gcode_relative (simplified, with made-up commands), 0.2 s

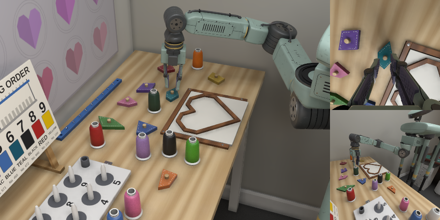R 739 -79 60, 5 -1 -100, -86 -51 -4, 25. Base. Camera 41 964 829, 47 -67 -58, -83 -56 -2

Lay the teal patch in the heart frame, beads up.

G91 G1 X0.9 Y-1.4 Z-12.8 A0.3 B2.2 C0.0 S25.3
